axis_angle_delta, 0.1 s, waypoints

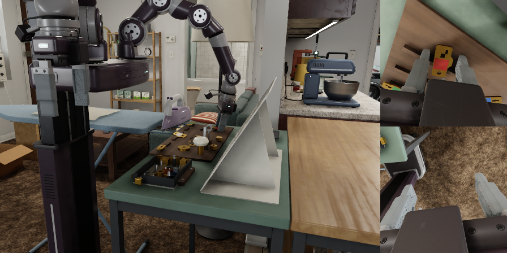R 190 -477 248, 1 1 -100, 0 -100 -1, 94. L 407 293 26, -20 2 -98, 29 -95 -8, 43. Base. Camera 532 -983 352, -19 95 -25, 98 20 1

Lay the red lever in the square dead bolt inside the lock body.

right position: 0.0 0.0 0.0; rotation: -0.90 0.43 -0.10 0.6
left position: 0.1 0.0 0.1; gripper: 0.3
base: 0.1 0.0 0.0
